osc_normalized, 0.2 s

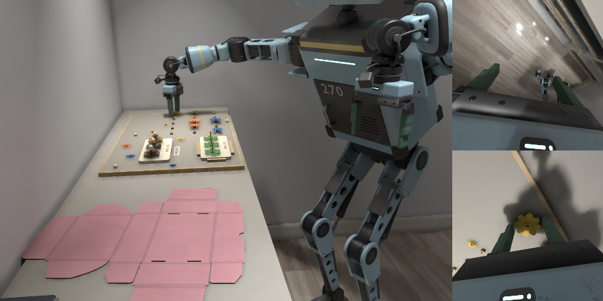R 379 -748 38, 0 1 -100, -78 -62 -1, 58. L 450 394 214, 0 0 -100, 0 -100 0, 110. Base. Camera 1199 937 491, -51 -79 -33, -83 55 -2

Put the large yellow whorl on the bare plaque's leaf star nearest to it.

[0.000, 0.000, 0.000, 0.000, 0.000, 0.000, 0.15, 0.000, 0.000, 0.000, 0.000, 0.000, 0.000, -1.00, 0.000, 0.000, 0.000]
